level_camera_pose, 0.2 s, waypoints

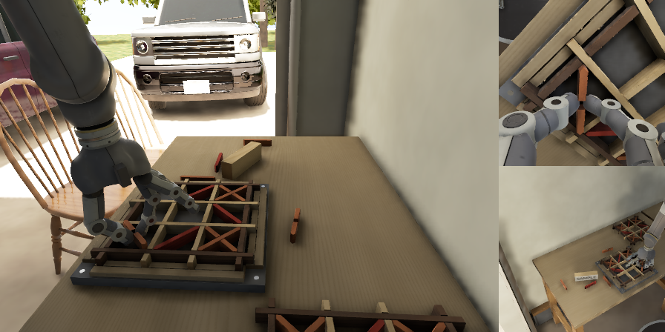R -218 340 446, 7 100 6, 76 -9 65, 4, tips 0 -16 176, 30 108 169, 0 12 178, -30 109 168. Base. Camera 396, -1 44 90, 100 3 0
R446585362507600506576491565004t500500500i500500500m500500500r500500500 B500500500

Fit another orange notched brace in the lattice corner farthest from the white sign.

R446587361507600506576491565000t500503498m500494498
